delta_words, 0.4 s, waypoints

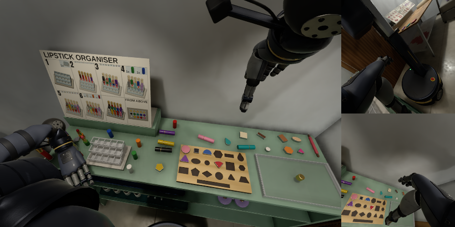R 173 227 272, 0 100 0, 41 0 91, 96, tips 15 -12 123, 21 106 124, 4 106 125, -13 107 122, -28 104 102. L -341 612 195, 17 96 -24, -56 29 77, 96, tips 15 36 106, 21 -130 106, 4 -131 108, -13 -131 105, -31 -125 83. Base. Camera 642, 0 75 66, 100 0 0

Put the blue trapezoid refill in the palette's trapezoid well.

R left 1 L up 11 near 1 tipnear 1t502498502i500500500m500500500r500500500l500500500 B500500500
